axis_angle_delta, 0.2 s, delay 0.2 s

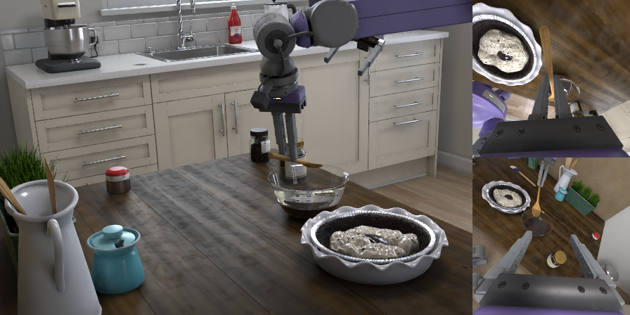R 436 -96 307, 37 77 -52, 92 -22 32, 80. L 491 305 193, -3 -23 -97, 99 -13 0, 9. Camera 245 1386 527, 30 -91 -29, -95 -30 -5

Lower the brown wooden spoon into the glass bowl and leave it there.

right position: 0.0 0.0 0.0
left position: 1.2 -6.0 -3.2; rotation: 0.99 -0.15 0.00 12.4; gripper: 0.0
